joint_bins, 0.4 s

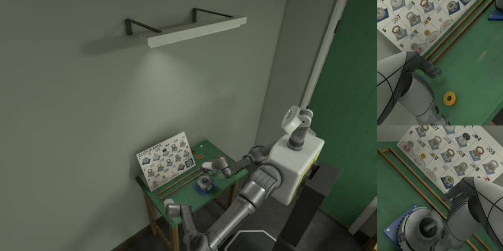R joints 35 8 -69 103 -2 -93 73, 512 109 119, 3 0 -100, 99 13 3, 73, tips 9 -9 133, 17 112 135, 6 47 87, -11 44 71. L joints 5 67 -41 105 43 -26 18, 522 429 36, 5 -3 -100, -90 42 -5, 104, tips 9 10 133, 26 -111 135, 7 -112 136, -11 -43 71. Torso joints 903. Camera -149 935 1377, 56 -56 -61, -71 -70 -1

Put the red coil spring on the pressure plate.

127 132 131 130 129 133 128 164 129 132 129 128 124 129 128 129 124 128 128 128 128 128 128 128 128 128 128 255 128 128 128 128 128 128 128 128 128 128 128 128 128
